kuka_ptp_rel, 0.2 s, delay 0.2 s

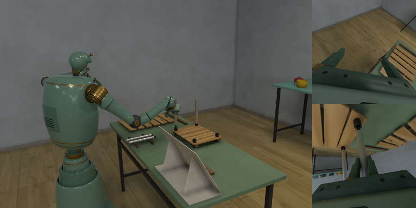R joints 46 19 16 76 64 -93 -10, 675 -399 189, 70 26 -66, -34 94 0, 21. L joints 78 82 -57 126 -154 85 34, 533 407 364, 77 17 -61, 20 -98 -1, 110. Torso joints 285. Base. Camera -896 -1576 828, 72 63 -28, 65 -76 -4

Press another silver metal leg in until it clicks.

R: PTP_REL {A1 -0.42, A2 -0.09, A3 0.03, A4 -0.58, A5 -0.28, A6 1.08, A7 -0.95}
R: GRIP(10.8)
L: PTP_REL {A1 0.00, A2 -0.05, A3 -0.01, A4 -0.04, A5 -0.02, A6 0.02, A7 -0.02}
